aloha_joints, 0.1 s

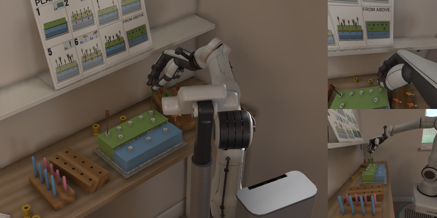R joints 24 -10 106 32 64 -40, 592 -14 218, 17 56 -81, 98 -15 10, 3, tips 22 53 177, 34 75 178, 9 80 178, -15 60 80, -31 59 73. Torso joints 301. Base. Camera -924 670 1292, 74 -35 -58, -43 -90 0
[0.412, -0.178, 1.851, 0.562, 1.116, -0.707, 0.02, 0.022, 0.053, 0.177, 0.034, 0.075, 0.178, 0.009, 0.080, 0.178, -0.015, 0.060, 0.080, -0.031, 0.059, 0.073, 0.301, 0.000, 0.000, 0.000]

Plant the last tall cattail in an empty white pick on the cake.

[0.385, -0.187, 1.845, 0.510, 1.097, -0.650, 0.00, 0.023, 0.063, 0.174, 0.033, 0.071, 0.176, 0.009, 0.076, 0.176, -0.015, 0.060, 0.080, -0.030, 0.059, 0.073, 0.301, 0.000, 0.000, 0.000]
